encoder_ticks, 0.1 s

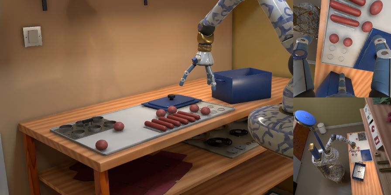R joints -8 26 -14 103 15 50 1, 523 2 134, 4 9 -99, 97 -25 2, 142, tips 0 -87 143, 76 44 144, -76 44 144. Torso joints 580. Base. Camera -552 1283 505, 72 -64 -25, -67 -74 -4
1958,2345,1894,3223,2219,2620,2058,142,0,-87,143,76,44,144,-76,44,144,580,0,0,2048

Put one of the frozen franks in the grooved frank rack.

1946,2350,1933,3235,2219,2599,1997,142,0,-88,143,76,44,144,-76,44,144,580,0,0,2048
